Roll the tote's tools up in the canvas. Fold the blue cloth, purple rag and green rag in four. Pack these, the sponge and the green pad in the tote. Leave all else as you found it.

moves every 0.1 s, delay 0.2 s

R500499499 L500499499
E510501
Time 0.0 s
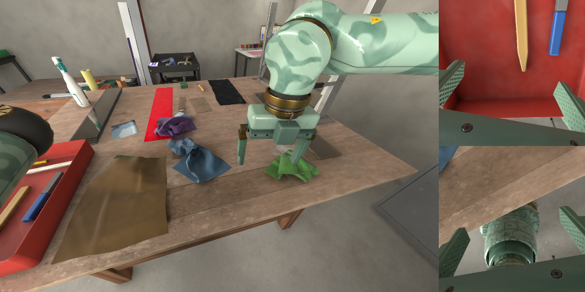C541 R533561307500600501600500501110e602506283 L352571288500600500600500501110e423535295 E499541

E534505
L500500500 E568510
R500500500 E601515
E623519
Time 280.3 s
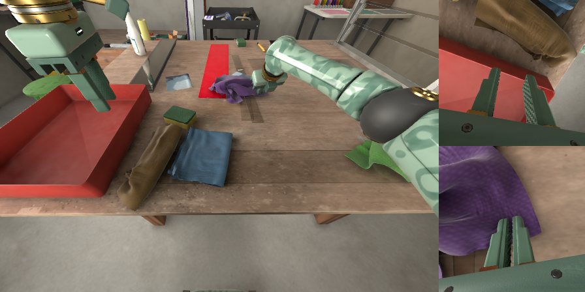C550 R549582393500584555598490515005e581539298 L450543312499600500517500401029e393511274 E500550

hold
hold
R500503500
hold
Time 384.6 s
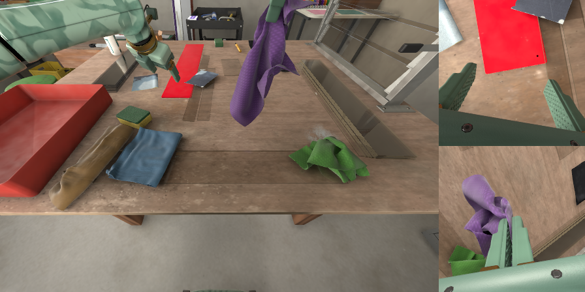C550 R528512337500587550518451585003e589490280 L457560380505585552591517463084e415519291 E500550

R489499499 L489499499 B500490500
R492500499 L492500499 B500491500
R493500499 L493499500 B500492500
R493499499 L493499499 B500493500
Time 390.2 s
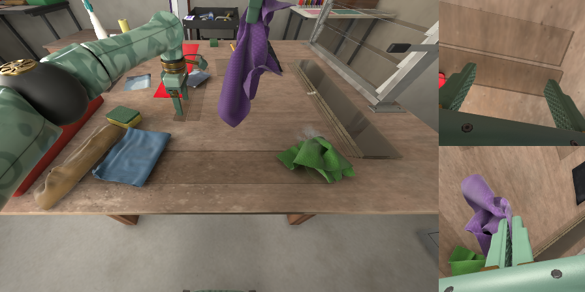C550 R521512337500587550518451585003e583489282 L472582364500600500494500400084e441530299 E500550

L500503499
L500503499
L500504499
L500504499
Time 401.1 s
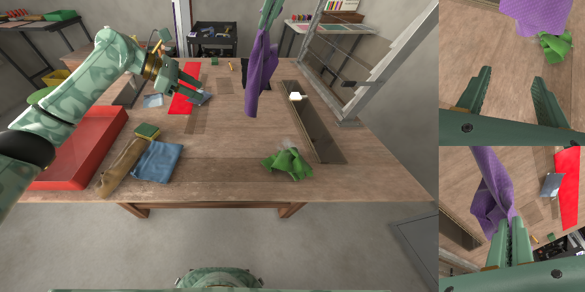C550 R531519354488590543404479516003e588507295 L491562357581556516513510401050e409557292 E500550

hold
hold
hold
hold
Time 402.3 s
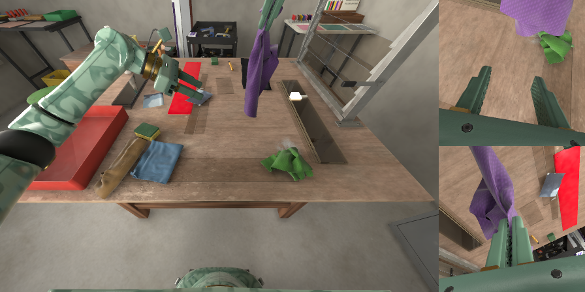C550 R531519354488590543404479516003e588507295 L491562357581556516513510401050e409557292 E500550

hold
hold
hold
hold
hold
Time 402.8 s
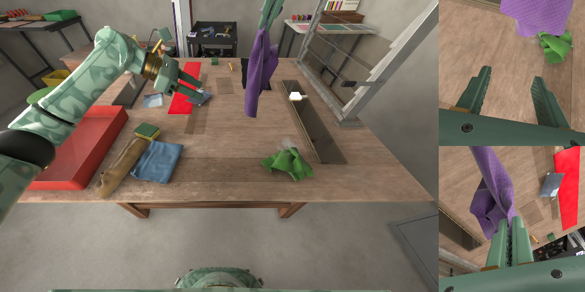C550 R531519354488590543404479516003e588507295 L491562357581556516513510401050e409557292 E500550

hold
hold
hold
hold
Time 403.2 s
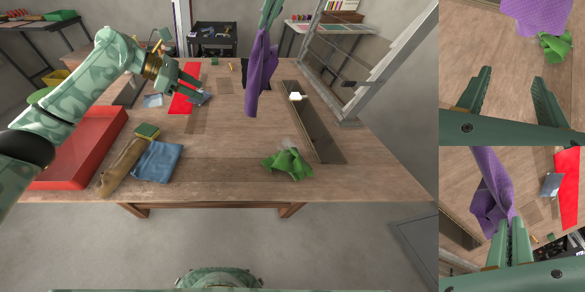C550 R531519354488590543404479516003e588507295 L491562357581556516513510401050e409557292 E500550

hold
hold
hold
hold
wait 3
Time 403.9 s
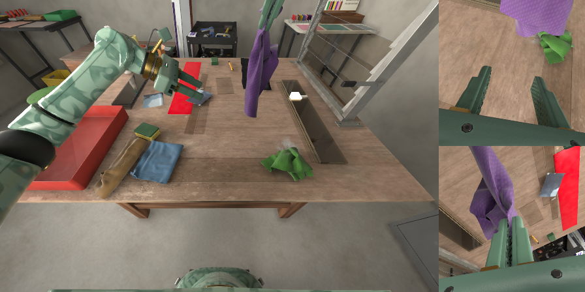C550 R531519354488590543404479516003e588507295 L491562357581556516513510401050e409557292 E500550

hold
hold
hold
R500499499500496498500
R500499498500492496500
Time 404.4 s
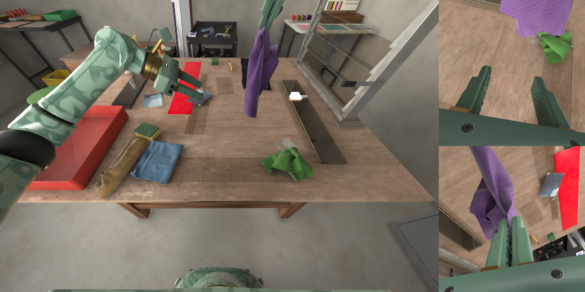C550 R531519354488590543404479516003e588507295 L491562357581556516513510401050e409557292 E500550

R500499498501488494500
R500499498502485493500
R500499498502484492500
R500499498502483492500
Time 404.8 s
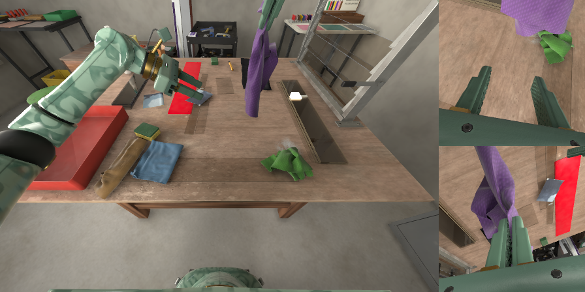C550 R531519354488590542401485503003e588508295 L491562357581556516513510401050e409557292 E500550

R500499498502483492500
R500499498502483491500
R500499498502483491500
R500499498501483491500
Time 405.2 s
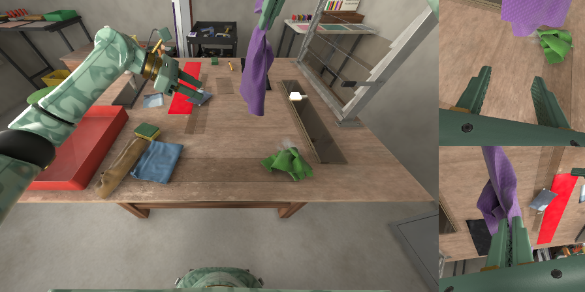C550 R531519353489590541402497479003e587509296 L491562357581556516513510401050e409557292 E500550

R500499497501483492500
R500498497502483492500
R500499498502483492500
R500499498501483492500
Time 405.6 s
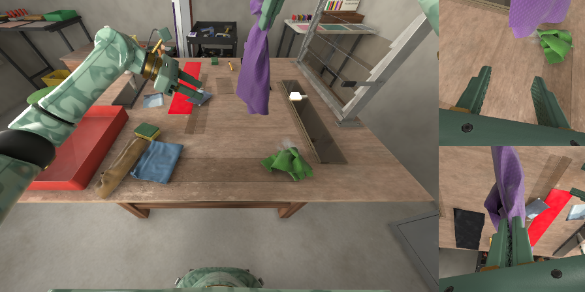C550 R531519353490591540411510456003e586510296 L491562357581556516513510401050e409557292 E500550

R500499498501483492500
R500499498501484492500
R500499498501483492500
R500499498500483492500
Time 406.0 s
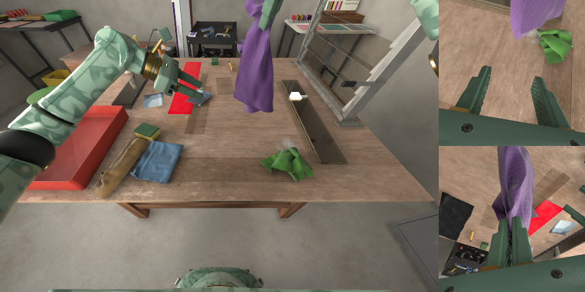C550 R531519352491591540426520436003e585511297 L491562357581556516513510401050e409557292 E500550

R500500498500483492500e499496499
R500500498501483492500
R501499498501483492500
R500499498501483492500
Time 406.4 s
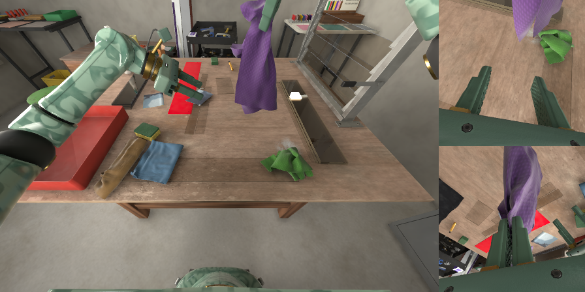C550 R531519352492592538450529419003e584511298 L491562357581556516513510401050e409557292 E500550

R500499499501486493500
R500499499500490495500 L500499499
hold
R500499499
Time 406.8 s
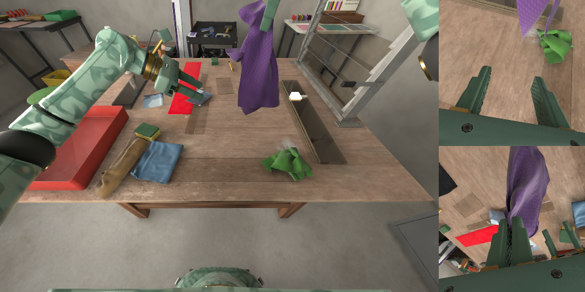C550 R531519352493592538469534411003e583512298 L491562357581556516513510401050e409557292 E500550

hold
hold
hold
hold
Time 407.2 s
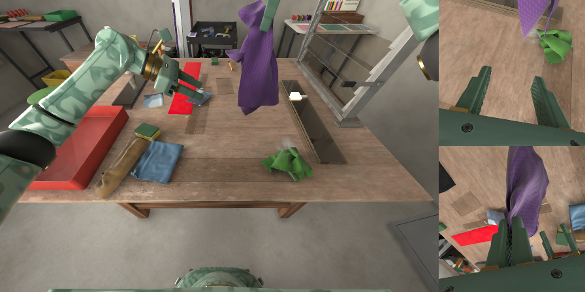C550 R531519351493593537471534410003e582512298 L491562357581556516513510401050e409557292 E500550

hold
hold
hold
hold
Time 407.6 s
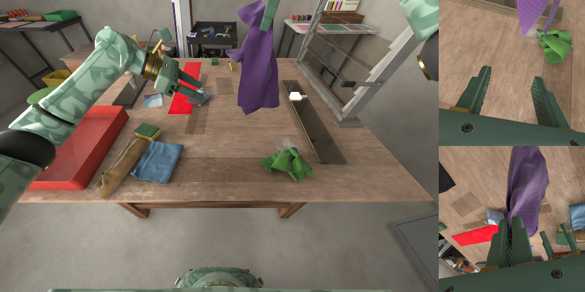C550 R531519352493593537471534410003e582512298 L491562357581556516513510401050e409557292 E500550

hold
hold
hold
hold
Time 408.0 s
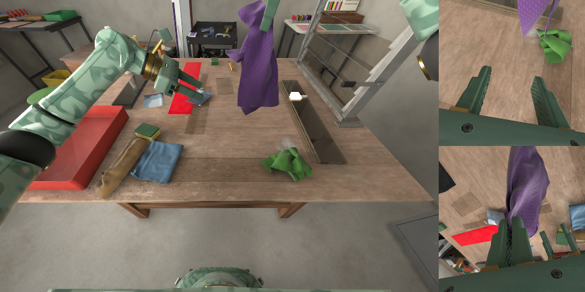C550 R531519352493593537471534410003e582512298 L491562357581556516513510401050e409557292 E500550

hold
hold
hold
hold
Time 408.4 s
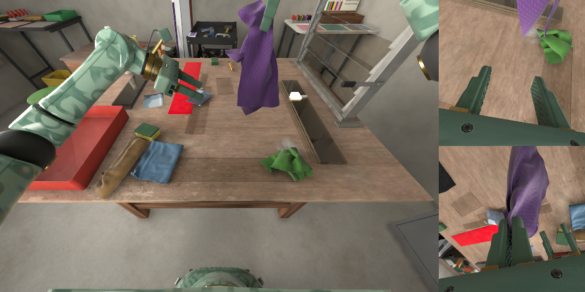C550 R531519352493593537471534410003e582512298 L491562357581556516513510401050e409557292 E500550

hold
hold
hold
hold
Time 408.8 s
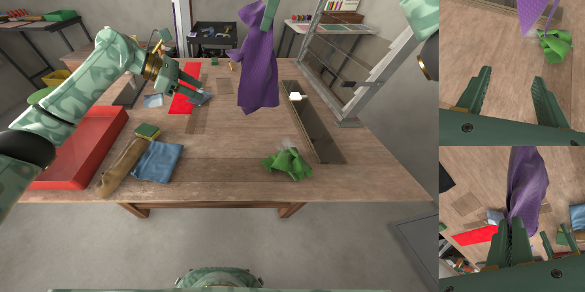C550 R531519352493593537471534410003e582512298 L491562357581556516513510401050e409557292 E500550

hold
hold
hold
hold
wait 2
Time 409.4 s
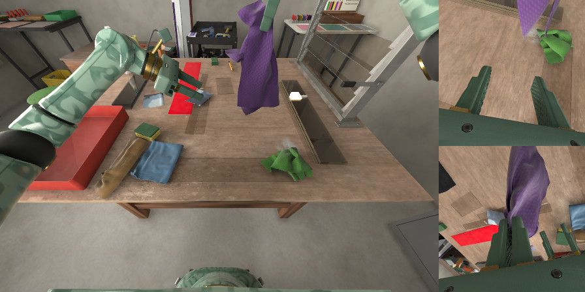C550 R531519352493593537471534410003e582512298 L491562357581556516513510401050e409557292 E500550

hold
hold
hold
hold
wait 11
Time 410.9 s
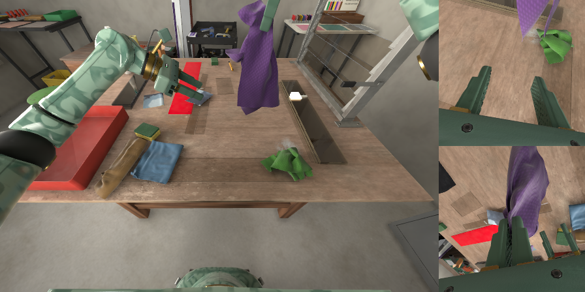C550 R531519352493593537471534410003e582512298 L491562357581556516513510401050e409557292 E500550

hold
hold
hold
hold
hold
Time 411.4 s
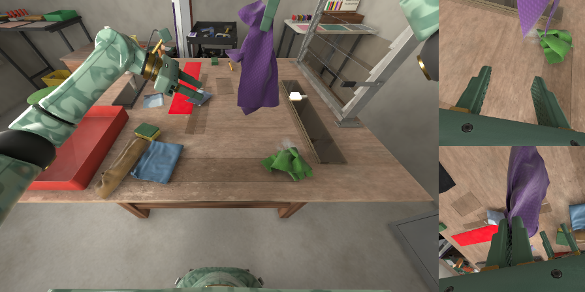C550 R531519352493593537471534410003e582512298 L491562357581556516513510401050e409557292 E500550

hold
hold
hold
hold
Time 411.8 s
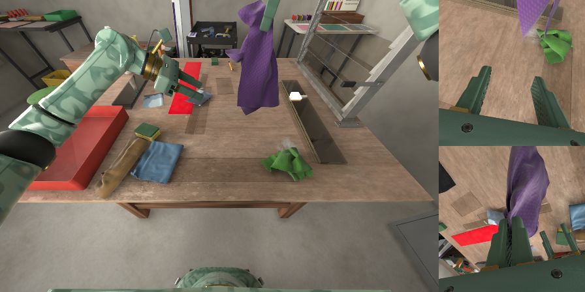C550 R531519352493593537471534410003e582512298 L491562357581556516513510401050e409557292 E500550

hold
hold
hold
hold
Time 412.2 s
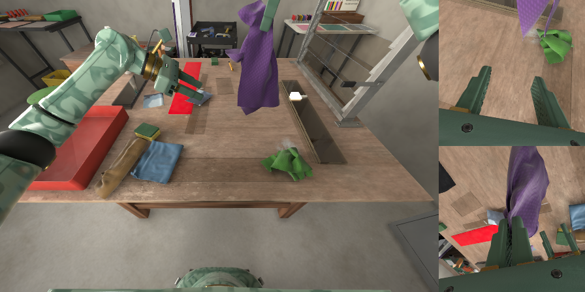C550 R531519352493593537471534410003e582512298 L491562357581556516513510401050e409557292 E500550

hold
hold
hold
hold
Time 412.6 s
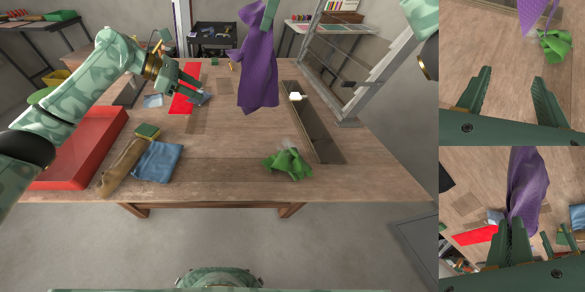C550 R531519352493593537471534410003e582512298 L491562357581556516513510401050e409557292 E500550

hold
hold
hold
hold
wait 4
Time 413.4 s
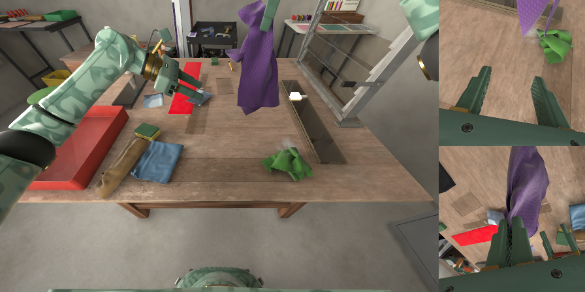C550 R531519352493593537471534410003e582512298 L491562357581556516513510401050e409557292 E500550

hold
L506499497499501498500
L512500494499501495494
L519500491499502491500
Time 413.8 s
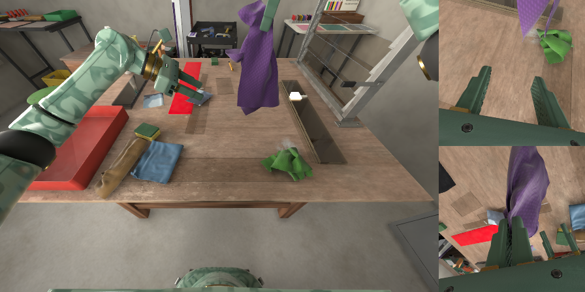C550 R531519352493593537471534410003e582512298 L491562357581556516513510401050e409557292 E500550

L523500489498503489496
L526499488498504488500
L527500488498504488496
L527501489498503488500
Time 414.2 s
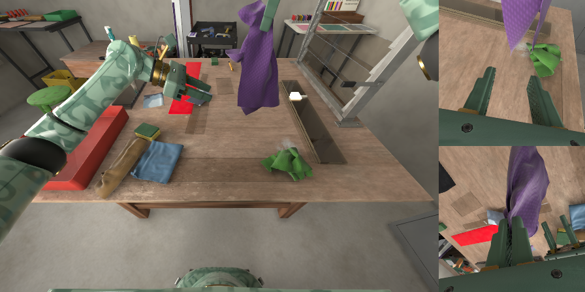C550 R531519352493593537471534410003e582512298 L501562353589544511510506401040e413563291 E500550

L527501491498503490500
L527503494499502494500
L527505496
L526507498500500499500
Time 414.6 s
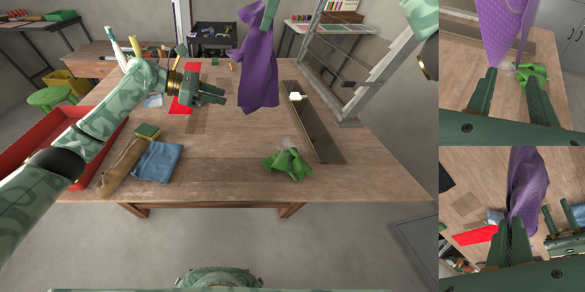C550 R531519352493593537471534410003e582512298 L511563349594532506506502400036e417569291 E500550

L525507499
L520505500
L515503499
L508502499
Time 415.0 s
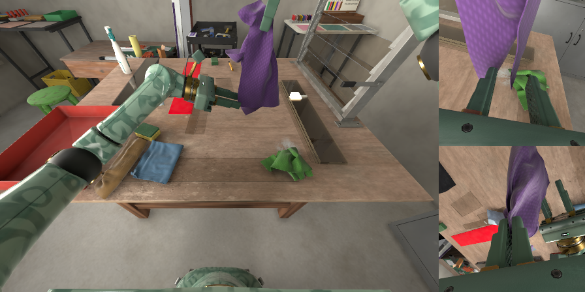C550 R531519352493593537471534410003e582512298 L522566349595531506506502400036e425571293 E500550

hold
hold
hold
hold
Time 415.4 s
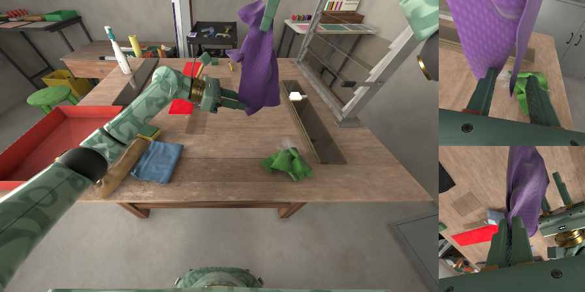C550 R531519352493593537471534410003e582512298 L525567349595531506506502400036e428572293 E500550

hold
hold
hold
hold
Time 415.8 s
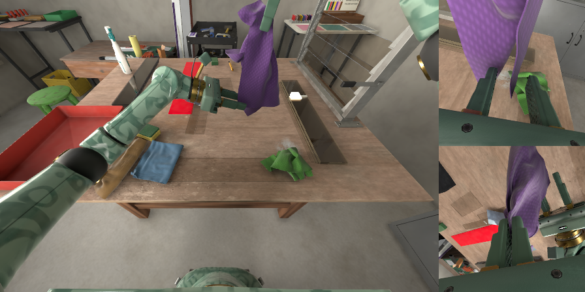C550 R531519352493593537471534410003e582512298 L524567349595531506506502400036e428572293 E500550

hold
hold
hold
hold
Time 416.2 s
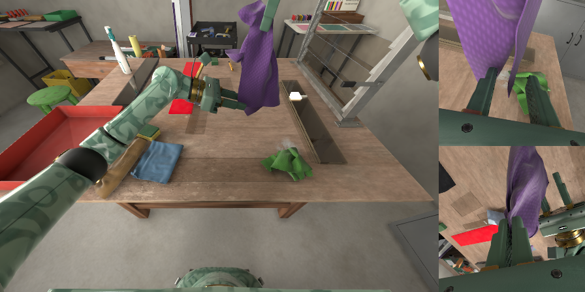C550 R531519352493593537471534410003e582512298 L524567349595531506506502400036e428572293 E500550

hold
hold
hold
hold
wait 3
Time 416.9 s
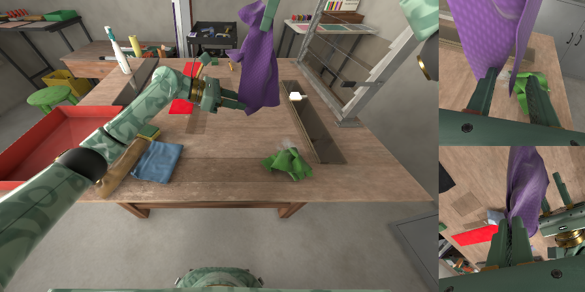C550 R531519352493593537471534410003e582512298 L524567349595531506506502400036e428572293 E500550

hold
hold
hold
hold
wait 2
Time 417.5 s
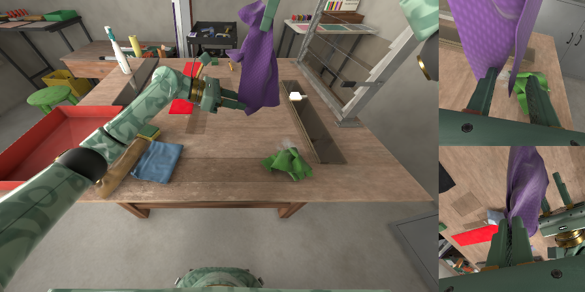C550 R531519352493593537471534410003e582512298 L524567349595531506506502400036e428572293 E500550

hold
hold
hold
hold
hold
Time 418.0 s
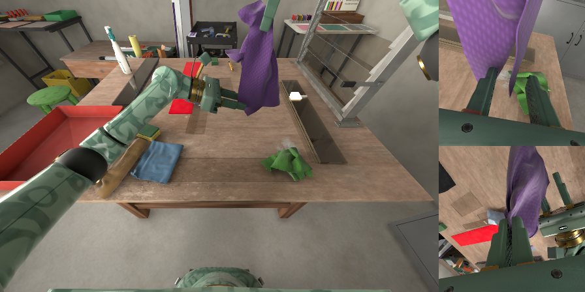C550 R531519352493593537471534410003e582512298 L524567349595531506506502400036e428572293 E500550

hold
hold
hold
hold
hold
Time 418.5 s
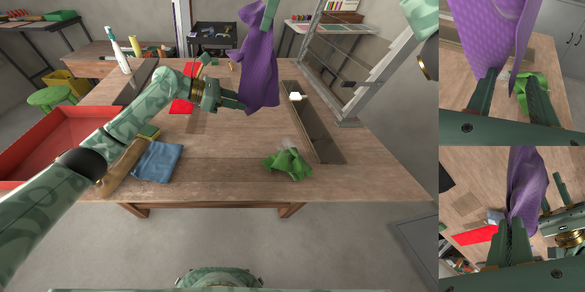C550 R531519352493593537471534410003e582512298 L524567349595531506506502400036e428572293 E500550

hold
L500499500500500500464
hold
L500499499
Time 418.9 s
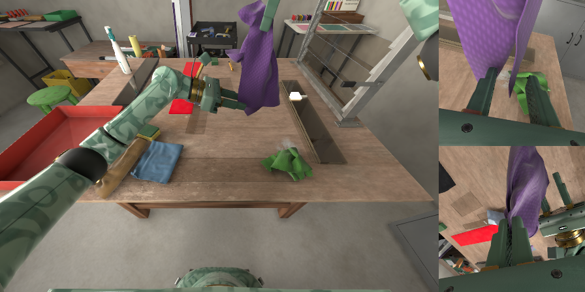C550 R531519352493593537471534410003e582512298 L524567349595531506506502400036e428572293 E500550

hold
hold
hold
hold
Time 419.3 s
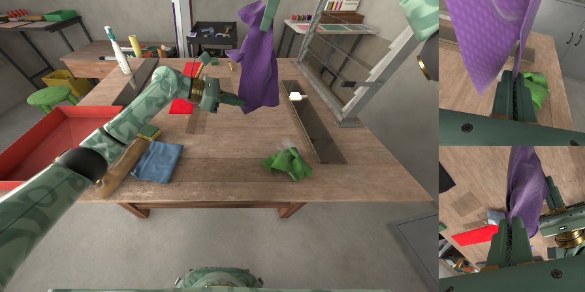C550 R531519352493593537471534410003e582512298 L524566349595531506506502400002e428572293 E500550

hold
hold
hold
hold
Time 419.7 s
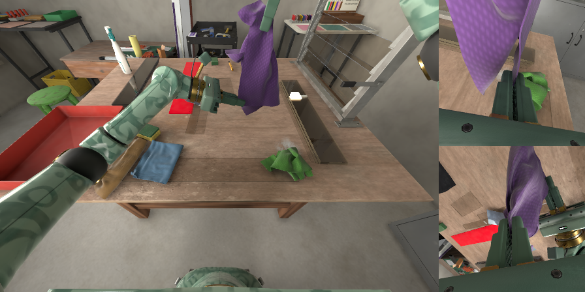C550 R531519352493593537471534410003e582512298 L524566349595531506506502400002e428572293 E500550

hold
hold
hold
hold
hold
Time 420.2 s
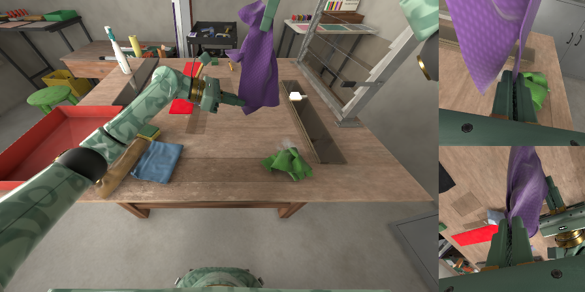C550 R531519352493593537471534410003e582512298 L524566349595531506506502400002e428572293 E500550

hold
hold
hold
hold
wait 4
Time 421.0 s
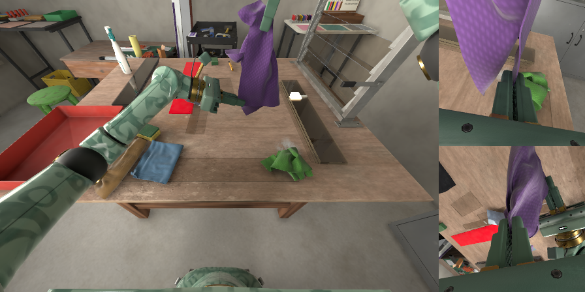C550 R531519352493593537471534410003e582512298 L524566349595531506506502400002e428572293 E500550

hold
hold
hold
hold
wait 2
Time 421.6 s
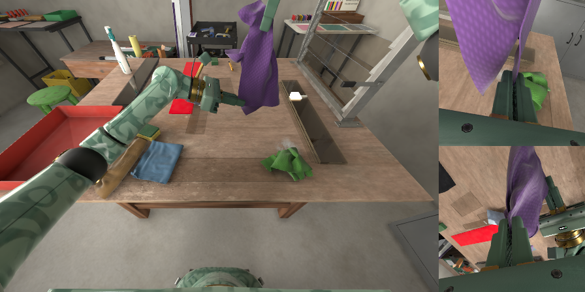C550 R531519352493593537471534410003e582512298 L524566349595531506506502400002e428572293 E500550

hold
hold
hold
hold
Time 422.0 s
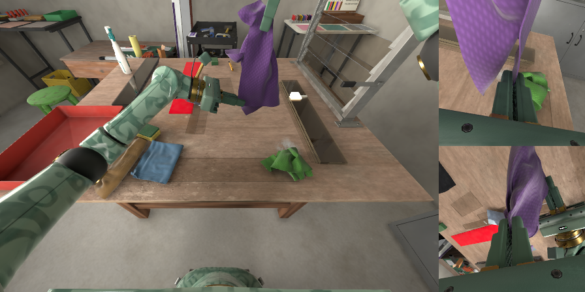C550 R531519352493593537471534410003e582512298 L524566349595531506506502400002e428572293 E500550

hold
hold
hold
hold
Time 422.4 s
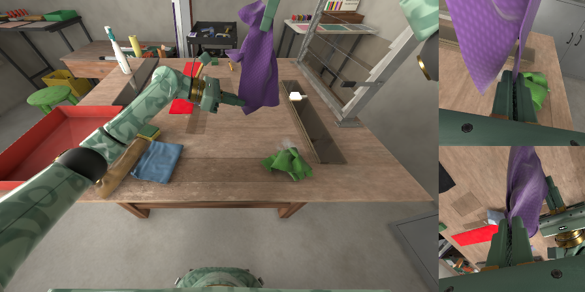C550 R531519352493593537471534410003e582512298 L524566349595531506506502400002e428572293 E500550

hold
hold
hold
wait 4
R500501499500503501500 L498499499500500501500
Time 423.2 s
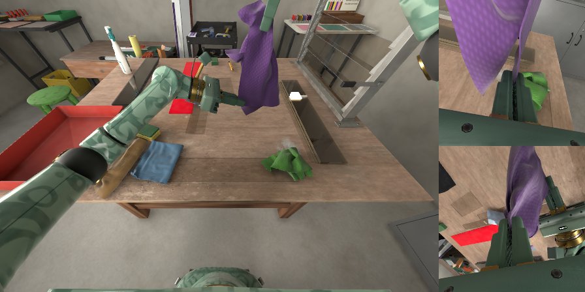C550 R531519352493593537471534410003e582512298 L524566349595531506506502400002e428572293 E500550

R500503498500507503500 L496499499500499503500
R501504498499512504500 L493498499500499505500
R501505497499515506500 L491498499501499506500
R501506497499517507500 L490497499501499506500
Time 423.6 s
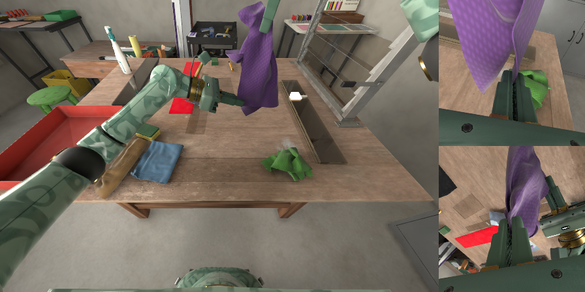C550 R531520351493592537464533413003e583512298 L523566349594533507507502400002e427571293 E500550

R501506497498518507500 L490498498501499506500
R500506498498518507500 L490498498500500507500
R500505498498517507500 L489498498500500507500
R501506497498517506500 L490497499501499506500
